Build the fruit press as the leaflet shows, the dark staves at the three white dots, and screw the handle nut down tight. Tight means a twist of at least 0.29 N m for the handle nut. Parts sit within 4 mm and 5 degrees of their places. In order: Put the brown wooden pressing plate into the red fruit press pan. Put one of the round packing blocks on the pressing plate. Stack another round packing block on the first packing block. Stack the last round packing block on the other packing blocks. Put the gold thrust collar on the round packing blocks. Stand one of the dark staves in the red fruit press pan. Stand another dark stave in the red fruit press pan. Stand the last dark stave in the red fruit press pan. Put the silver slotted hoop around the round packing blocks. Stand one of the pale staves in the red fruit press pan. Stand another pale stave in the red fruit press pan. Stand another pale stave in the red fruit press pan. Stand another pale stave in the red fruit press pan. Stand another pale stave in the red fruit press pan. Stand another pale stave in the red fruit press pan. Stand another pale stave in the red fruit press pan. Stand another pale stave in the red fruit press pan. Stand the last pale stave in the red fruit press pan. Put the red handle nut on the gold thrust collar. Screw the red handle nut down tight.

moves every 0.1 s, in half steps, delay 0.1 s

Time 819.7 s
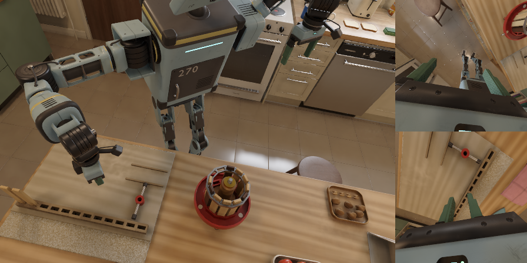C553 R432688338500600500545500411030e386638396 L604626434500600499413500451110e616574511

R376516495500532500500
R376518495500534500500e477512542
R377520493500534500500e482512534 Le498498499
R379520494499534502500e488510526
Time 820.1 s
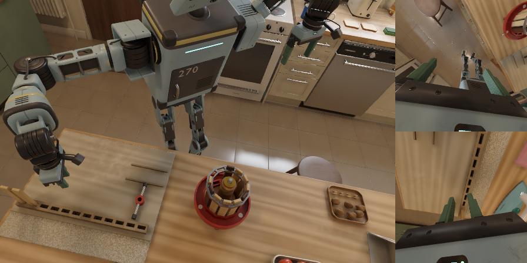C553 R405692336501600501521500402030e379640407 L604627434500600499413500451110e616574511

R380518493499534502500
R378530496502534501500
R382528494500534500500
R391532495499532502500
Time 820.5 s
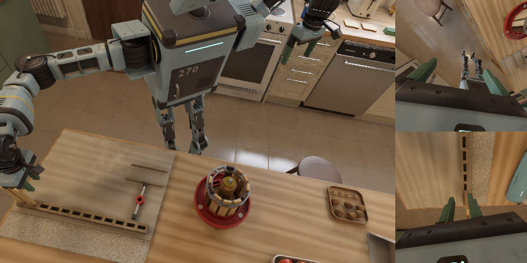C553 R379696334502600500496500400030e377641411 L604627434500600499413500451110e616574511

R414536496499524502500
R450536496
R481536497
R494536498
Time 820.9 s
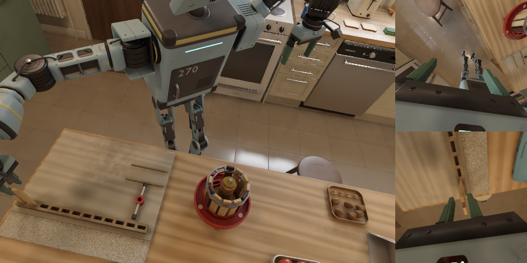C553 R364704333502600500482500402030e379641408 L604626434500600499413500451110e615574511

R500526500
R500512500
hold
hold
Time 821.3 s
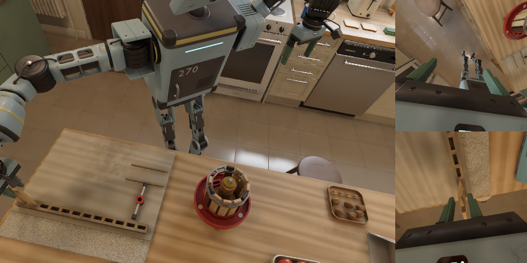C553 R363709333501600500482500402030e379641407 L604626434500600499413500451110e616574511

hold
hold
R500500500500502500470
hold
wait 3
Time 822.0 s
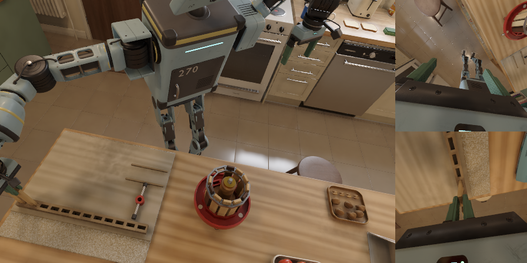C553 R363709333501600500481500402009e379641407 L604626434500600499413500451110e616574511

hold
R500496500
R500480500
R502462501
R508458506
